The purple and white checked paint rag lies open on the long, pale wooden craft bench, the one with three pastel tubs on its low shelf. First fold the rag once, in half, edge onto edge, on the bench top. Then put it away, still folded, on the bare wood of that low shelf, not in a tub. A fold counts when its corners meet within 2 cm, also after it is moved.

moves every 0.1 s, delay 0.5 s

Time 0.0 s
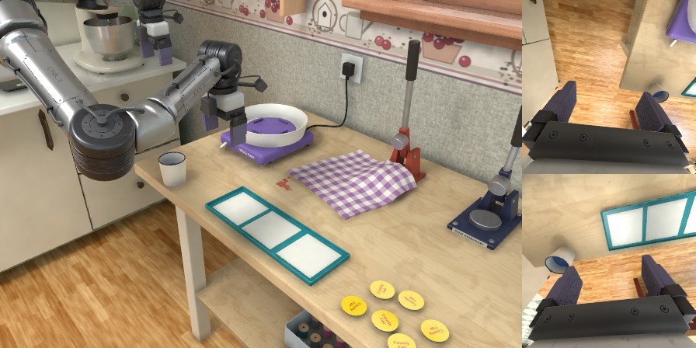C531 R481616481500600500566500425094e436585414 L426598573500600500566500425094e366560628

hold
B501500498
B503500492
B505500483
B508500474
B511500466
B514501458
B516502450
B519502443
B521503437
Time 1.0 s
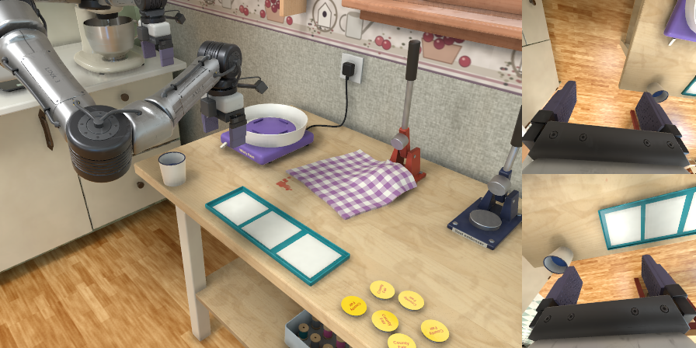C531 R481616477500600500563500422094e433585411 L429598570500600500563500423094e373560628

B524504431
B525506426
B527508422
B528510418
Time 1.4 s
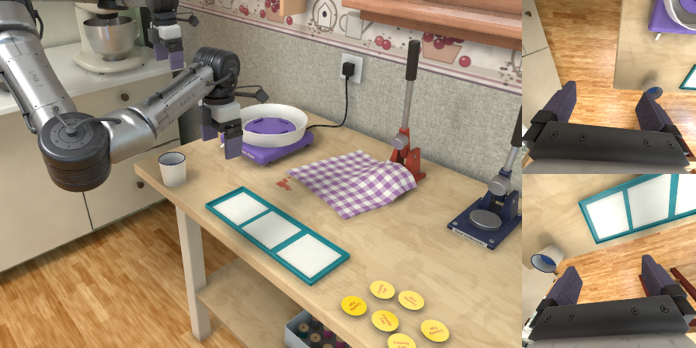C531 R479616460500600500551500414094e423585402 L441598560500600500551500414094e393560625

B529512416
B528514415
B528516414
B527518414
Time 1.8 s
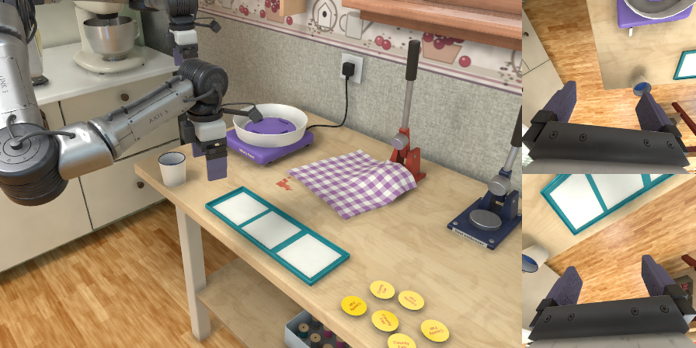C531 R471616438500600500532500405094e404585394 L456598544500600500532500405094e422560618

B526519414
B523520417
B520521420
B518520423
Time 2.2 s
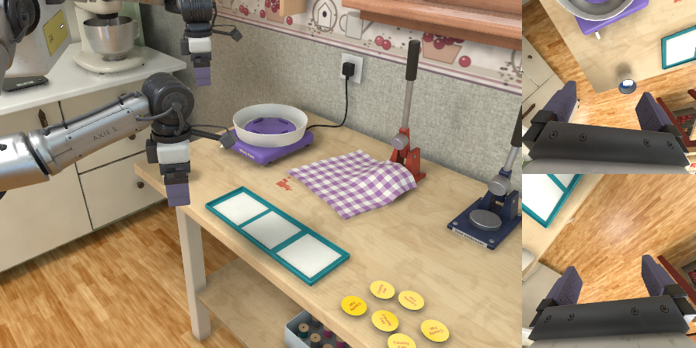C531 R458616421500600500511500401094e380585392 L466598527500600500511500401094e453560605

B516519428
B514519434
B511518440
B509516446
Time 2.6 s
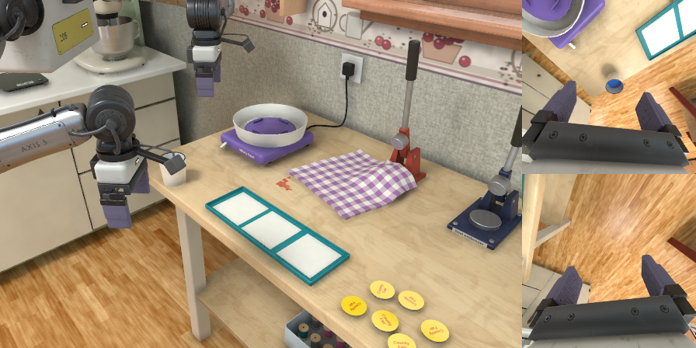C531 R438615407500600500486500401094e355585399 L471598509500600500486500401094e476560588

B507513453
B506511461
B504509469
B502507477
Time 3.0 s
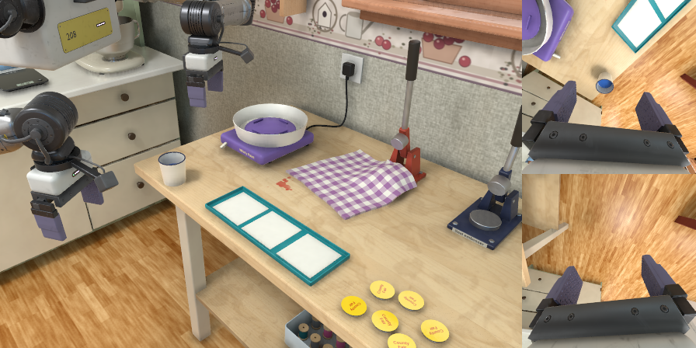C531 R414616402500600500464500407094e334585410 L469598493500600500464500407094e491560572

B501504486
hold
hold
hold
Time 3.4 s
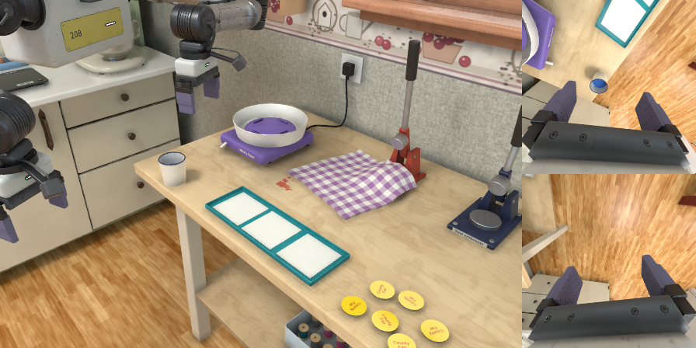C531 R401616401500600500453500412094e322585419 L466598485500600500453500412094e497560561

hold
hold
hold
hold
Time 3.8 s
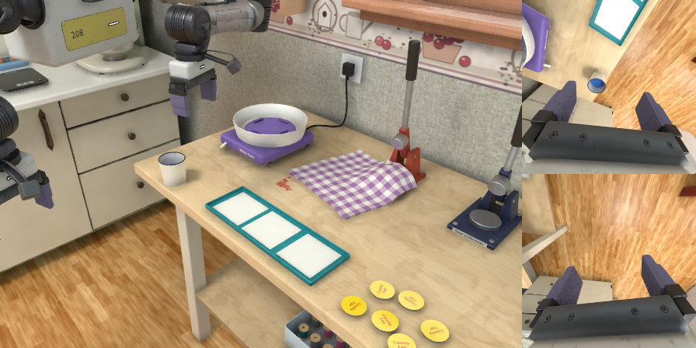C531 R397616401500600500451500413094e320585421 L465598484500600500451500413094e498560559

R500503500e500503500 L500503500e500503500
R500509500e500509500 L500509500e500509500
R500515500e500515500 L500515500e500515500
R500520501e500520500 L500520500e500519500
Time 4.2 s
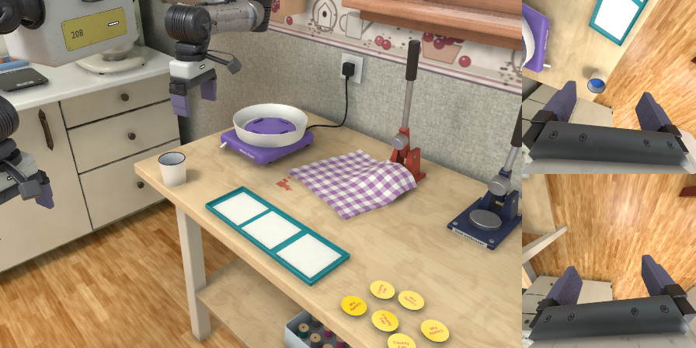C531 R397616401500600500451500413094e320585421 L465598484500600500451500413094e498560559

R500524500e500523501 L500524500e500523500
R500527500e500524501 L500526500e500525500
R500526500e499523501 L500525500e500525500
R500523500e500522500 L500524500e500523500
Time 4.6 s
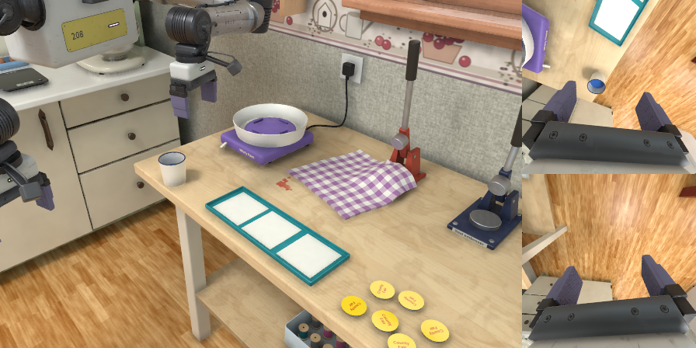C531 R397618401500600500451500413094e320588421 L465601484500600500451500413094e498564559

R500521500e500521500 L500522500e500522500
R500520500e500521500 L500520500e500520500
R500521500e500521500 L500520500e500521500
R500520500e500521500 L500520500e500520500
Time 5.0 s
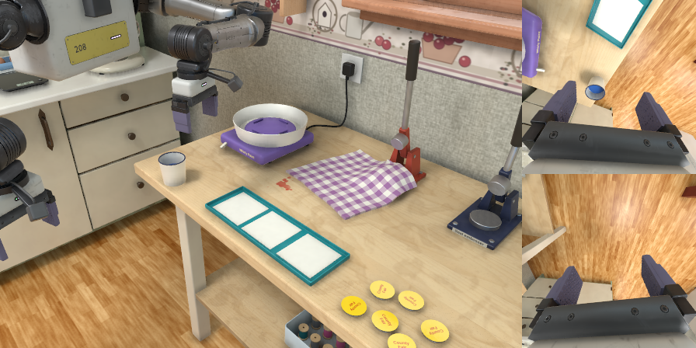C531 R398629401500600500451500413094e320598421 L465611484500600500451500413094e497573559

R500521500e500520500 L500521500e500521500
R500520500e500520500 L500520500e500520500
R500521500e500521500 L500521500e500521500
R500520500e500521500 L500521500e500521500
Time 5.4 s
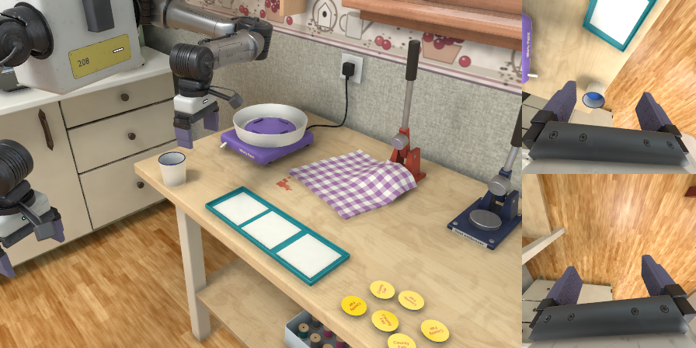C531 R398639401500600500451500413094e320607422 L465621484500600500451500413094e497582559

R500521500e500521500 L500521500e500521500
R500520500e500520500 L500520500e500520500
R500519500e500519500 L500519500e500519500
R500518500e500519500 L500519500e500519500
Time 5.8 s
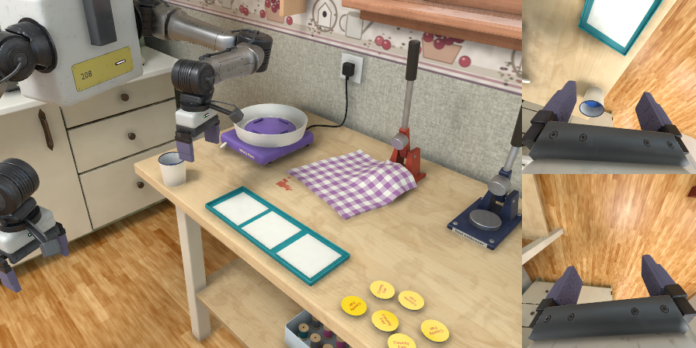C531 R397646401500600500451500413094e320615422 L465629484500600500451500413094e497591559

R500519500e500519500 L500519500e500519500
R500519500e500519500 L500518500e500519500
R500517500e500518499 L500517500e500518500
R500513500e500517498 L500513500e501516500
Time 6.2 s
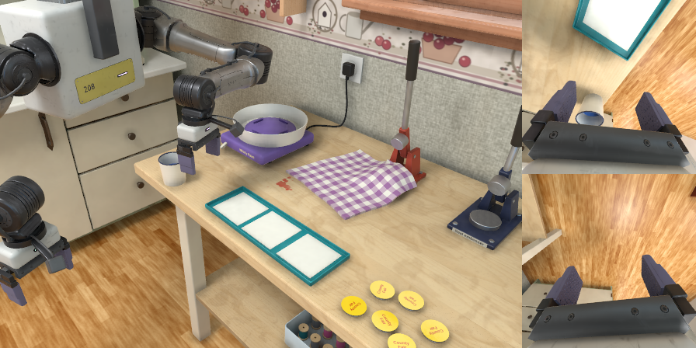C531 R397655401500600500451500413094e320624422 L465637484500600500451500413094e497599559

R500507500e500511498 L500507500
hold
hold
hold
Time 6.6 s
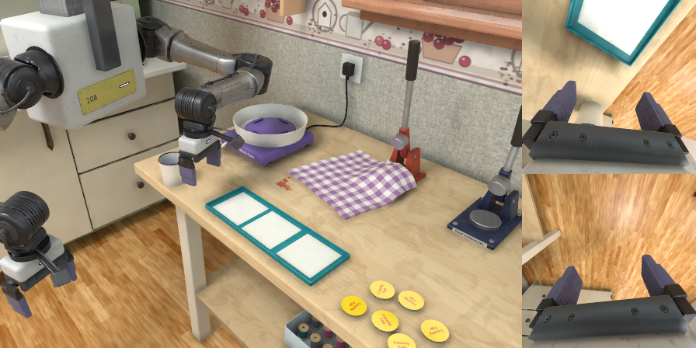C531 R397663401500600500451500413094e320632421 L465645484500600500451500413094e497607559

hold
hold
R505497504499499499500e500492496 L506499502500503500500
R511492509498497498495e502482491 L515497505500508500495
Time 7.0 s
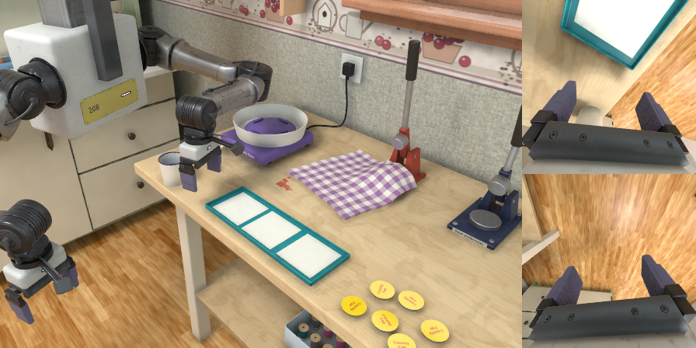C531 R397665401500600500451500413094e320634421 L465648484500600500451500413094e498610559

R522484518497493496500e508475486 L530493510500515500500
R531479526496491494490e518488488 L542490514500520500490
R539474532495489493500e528497488 L551488518500525500500
R543473537494488493493e538508490 L556487520500528500491
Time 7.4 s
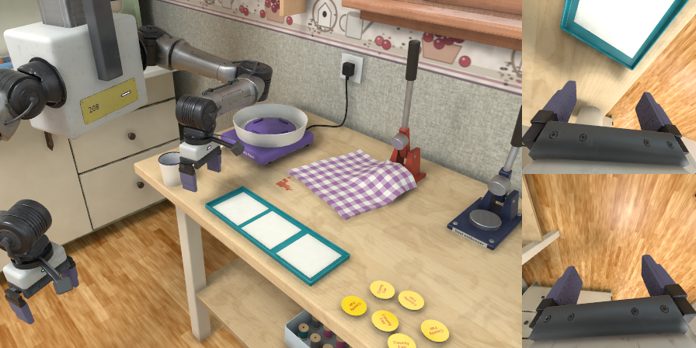C531 R399664403501600499452499412094e320633420 L467647485500600500449500414094e498610559

R545472538494487493500e546509491 L556487520500529500500
R546474539495487494496e551503490 L555489520500529500496
R546476540496487495500e555493489 L553491520500528500500
R546479540496488495495e556486490 L552492520500528499496
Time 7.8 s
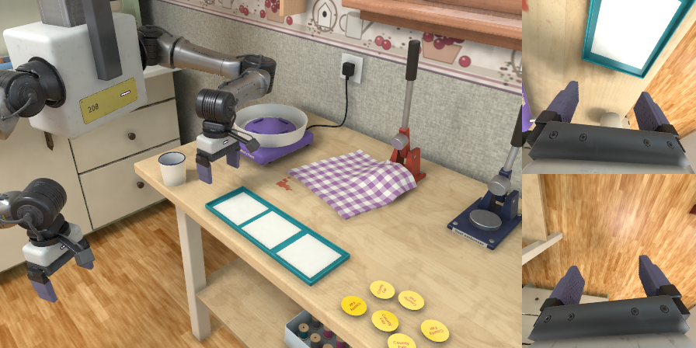C531 R410657412508600494462497407084e326628415 L482644489499600500428500430084e502606568

R547482541497488496500e558482493 L549493520500527499500
R547485541498489497496e561482498 L547495521500526499496
R547488542499489499500e563483503 L545496521500525500500
R548490543499489500497e564482508 L543498521500525500496
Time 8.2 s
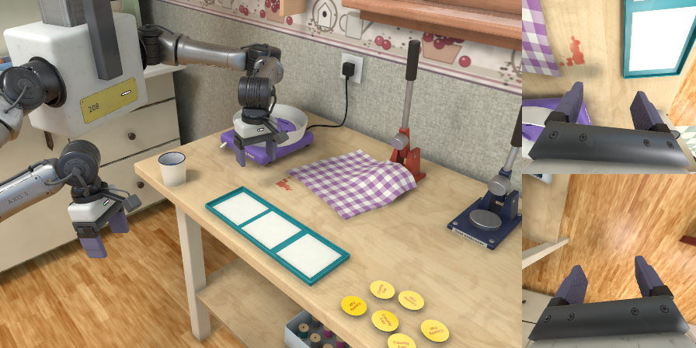C531 R431645430519597488482491402072e347628411 L507639498499600500405499469072e506601579

R548493543499489501500e562482513 L540499521500523500500
R547496544500490501497e560483518 L537502521500522499497
R546499544500491502500e558490524 L535503521500521499500
R546501544501491503497e557496530 L533504521500521499497
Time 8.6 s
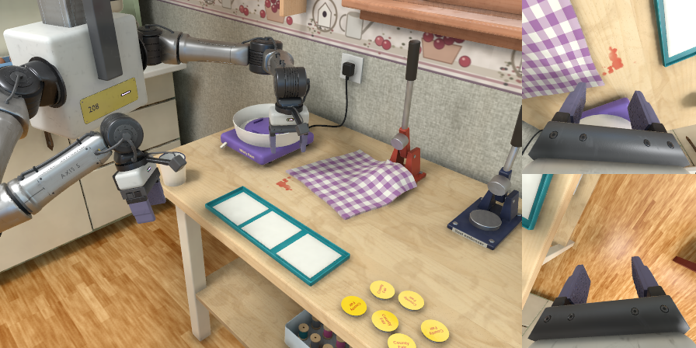C531 R449639444523596488495488401066e373621409 L525637506499600500400499501067e507599585

R547504544501491505500 L531505520500520500500
R547506543502492505497 L529507520500519500497
R546507543502492506500 L527507520500518500500
R546508543502492506497 L527507521500518500497
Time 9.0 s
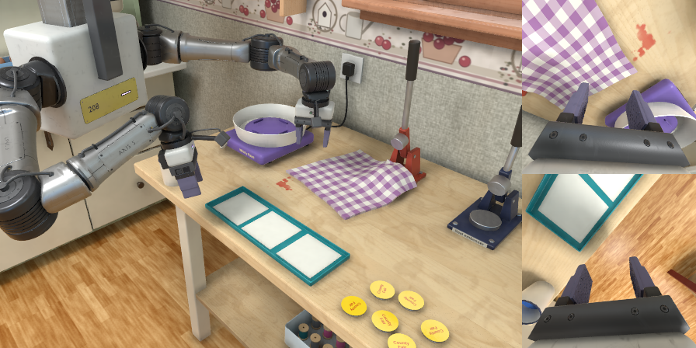C531 R469637462523597490510487401060e398615416 L541637514500600500406500533060e508598588

R545508543501492506500 L527507521500518499500
R546508543501492505497 L528508520500518499497
R546507544502492505500 L528508520500518500500
R546508543502492506497 L527507520500518500500
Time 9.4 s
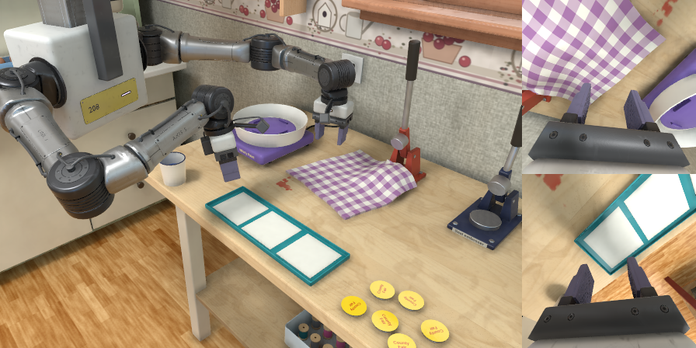C531 R489639480516599494523491403054e421614432 L554639522499600500418500558054e508598590

R543507540502493505500 L525506518500517500500
R538506535502494504500 L522506516500515499497
R527505525501495503500 L516504511500511499500
R516504515 L510503507500507500500
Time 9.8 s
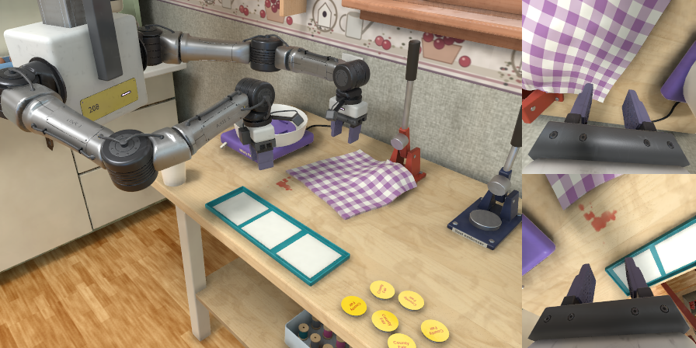C531 R508642498507600497535495406049e438612454 L565643531499600500436500577048e508599588

R507503506500499500500 L504501503
hold
R501500499
hold
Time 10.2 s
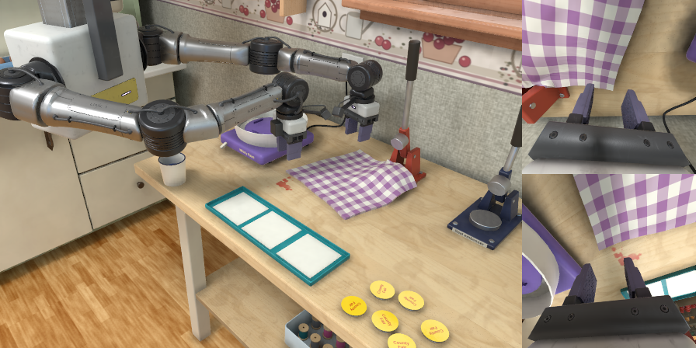C531 R524644512500600500543500410046e449606480 L575645538500600500453500588045e507599583

hold
R499508499 L500508500
R498517498500499501500 L500517501
R497530497 L499529502500499500500
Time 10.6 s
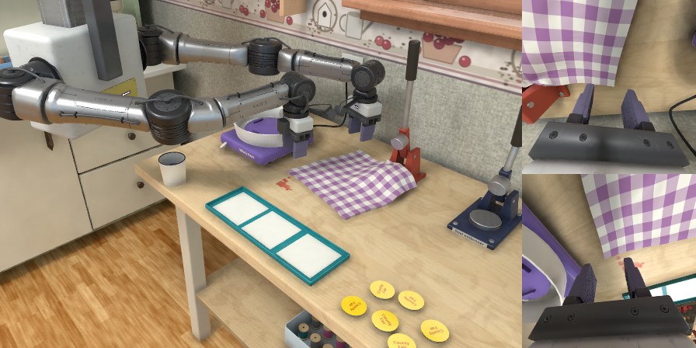C531 R526645514500600500544500410046e449605485 L576645538500600500456500590045e506599581

R497536498501498500500e497517497 L499535502500498499500
R498532498 L499533502
R499520499 L500521500
R500510500 L501509499500500500500
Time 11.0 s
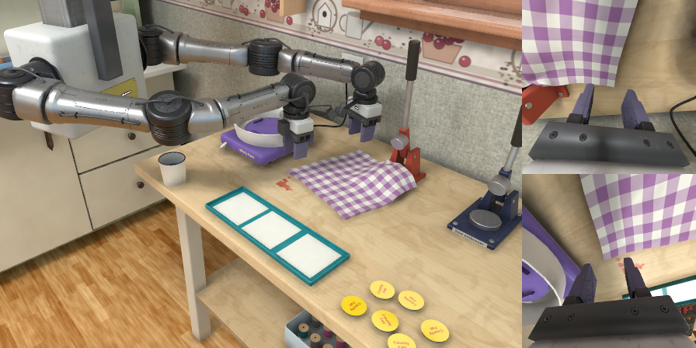C531 R525650513500600500545500411046e449607484 L576650539500600500456500590045e506601581

R501503500 L501503500
hold
hold
R499502500500500500488 L498503501501500500488
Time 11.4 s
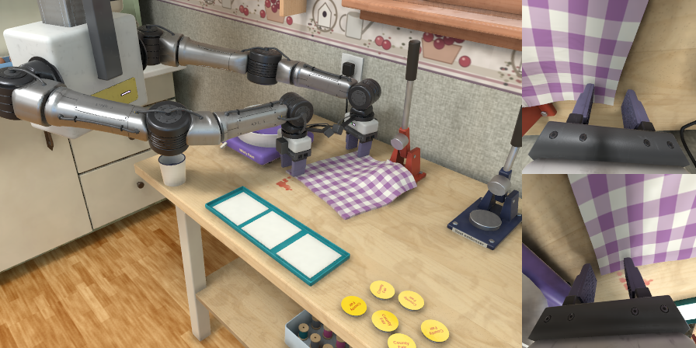C531 R525661513500600500546500411045e448613484 L576661539500600500454500589045e506607581

R499503500500500500476 L498504501501500501476
R498503501 L498504502
R498503501500500501460 L498504502500500501460
R497503503500500501460 L497504504501500500461
hold
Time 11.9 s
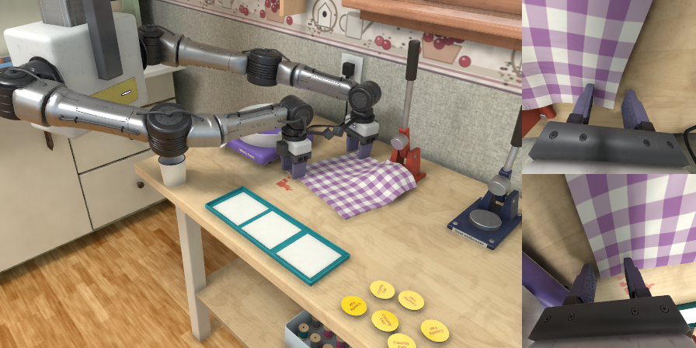C531 R525661513500600500546500411045e448613484 L576661539501600500454501589045e506607581

L496504504
R497503502 L496504504
hold
R497502502 L497503504
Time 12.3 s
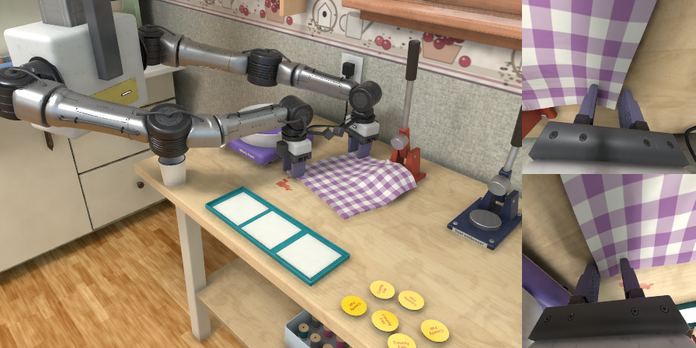C531 R525661513501600499546499411022e448613484 L576661539501600499454501589021e506607581

R497496501 L497497503
R497488501 L497489503
R499475500 L499476502
R501465499 L501466501e503480501
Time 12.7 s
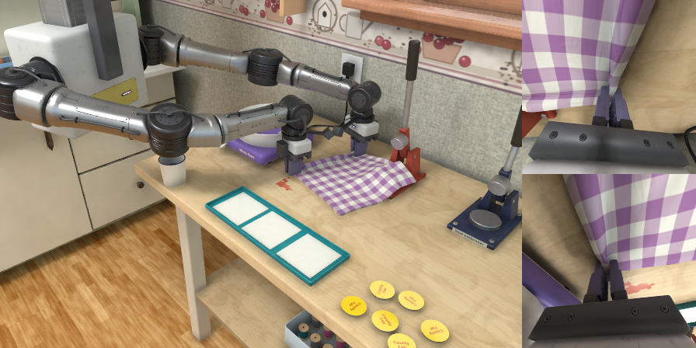C531 R525661513501600499546499411008e448613484 L576661539501600499455501589005e506607583

R502468498 L502467500e502480500
R501479499 L501478500
R499491500 L499490500
R498497501
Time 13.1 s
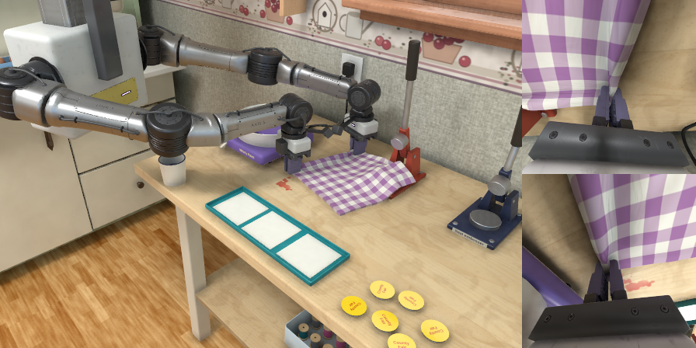C531 R524656513500600500546500411008e448611483 L575656539500600500455500589005e506605583

L499500501
hold
hold
hold
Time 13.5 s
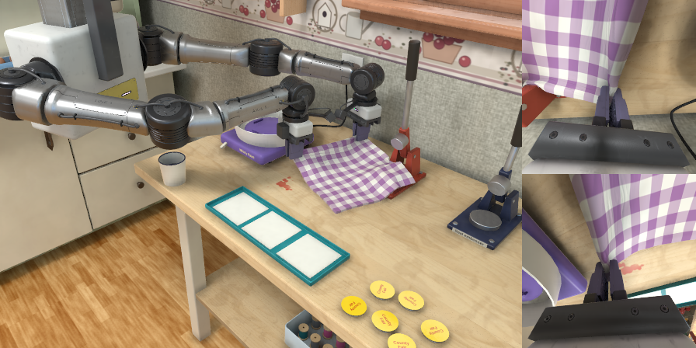C531 R525646513500600500546500411008e449606482 L576646539500600500454500589005e507599583

hold
hold
hold
hold
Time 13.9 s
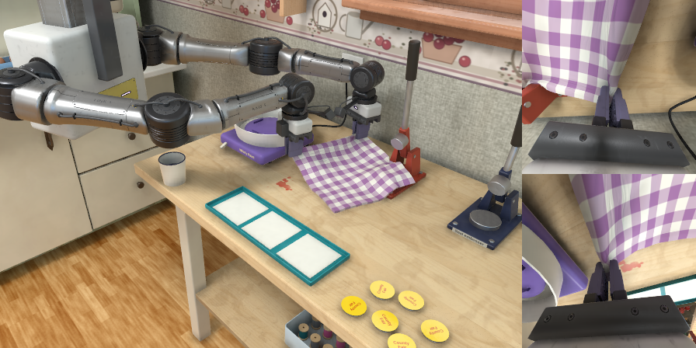C531 R525646513500600500546500411008e449606482 L576646539500600500454500589005e507599583

R497495499500499500500 L496495501500499500500
R493488497499498499500 L491487501500498501500
R488476494497497498500 L484475502501496501500
R484465491496495497500e495484471 L477465502502494501500
R480457490495494496500 L471457502502493501500
R478455488494494496500e493472469 L469454499501494502500
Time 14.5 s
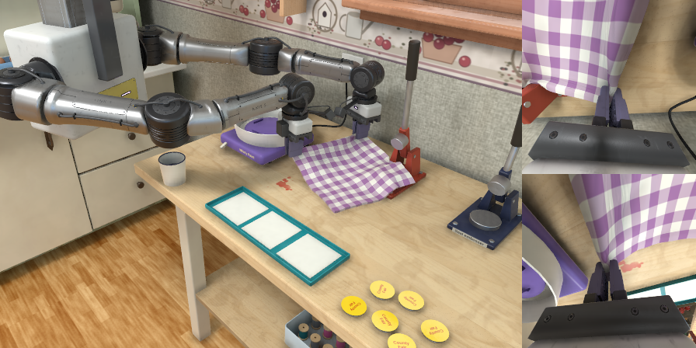C531 R524645512500600500547500411008e449606482 L575645539500600500454500589005e507599584

R478454486494494497500 L469452498501494502500
R479453486494493497500e489456474 L469452498502493502500e498477514
R479453488494493496500e486446475 L468452499502493501500e497471513
R479453486494494496500e483445478 L469453498502493501500e495464511
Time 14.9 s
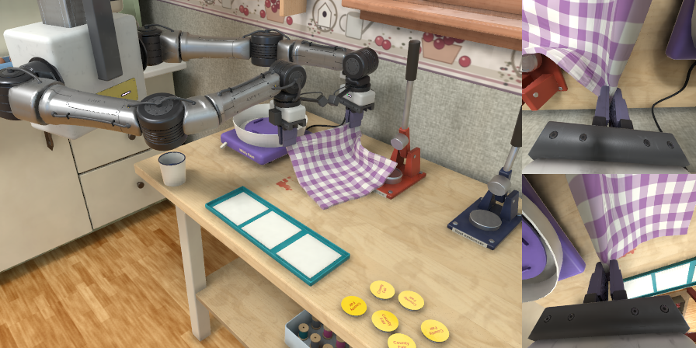C531 R517630509506600493553491416008e447600470 L565630539499600502447498585005e508594595

R485461482495494497500e483458482 L476461492500494501500e495466502
R493471477496494498500e485473484 L485470486499494500500e495475494
R505491475e492492489 L499490480497496498500
R514509476 L511508478496498497500
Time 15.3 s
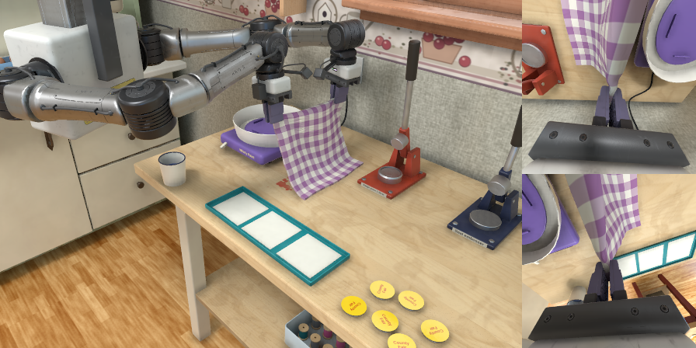C531 R509612504512598486559482421008e442583459 L554613539498600504440495580005e508584601

R518521478 L519521478496500496500
R519525479501500500500 L520525478496500496500
R519529480501500501500 L520529478495500495500
R519533480501500501500 L519532479495500495500
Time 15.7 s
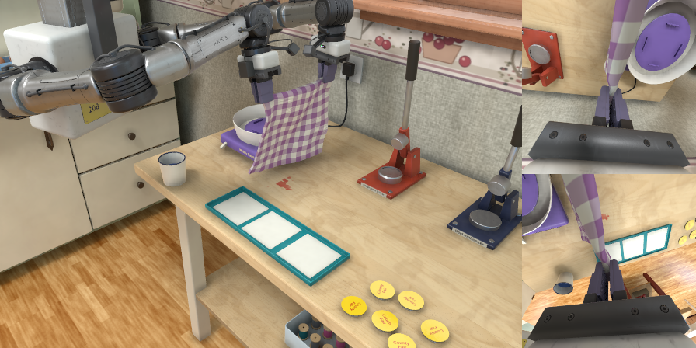C531 R506602494516597482564476427008e436571453 L548602532498600502434498575005e506574600

R517536482 L518535481495500495500
R515538483501500500500 L517538482496500496500
R514538485 L515539483496500496500
R513536486 L513536485496500496500
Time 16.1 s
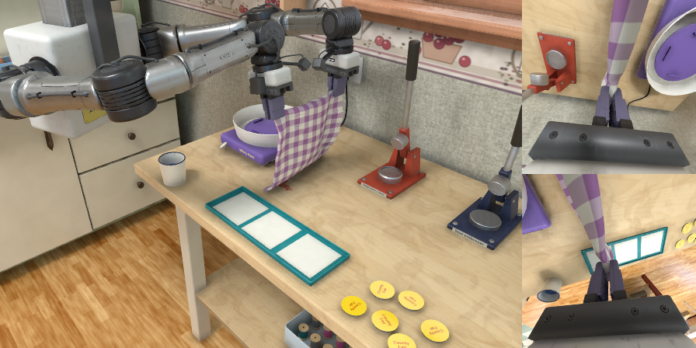C531 R514613485514597483564478427008e437578452 L556613523504600495434506575005e507580591

R509528489500500500500 L510528489497500497500
R506519493 L506519493498500498500
R503509497 L503509496
hold
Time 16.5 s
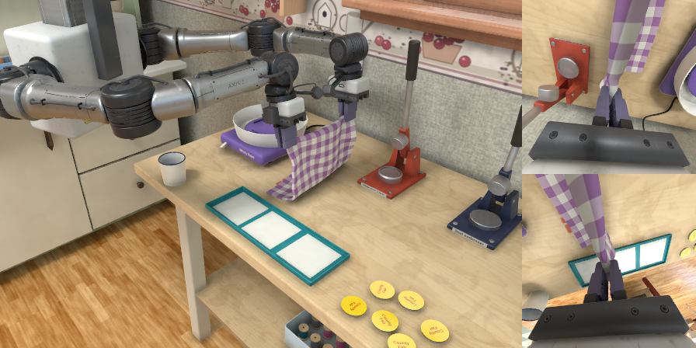C531 R520626479514598484564479427008e439587452 L562626516508599490435513575005e507588584

hold
hold
hold
hold
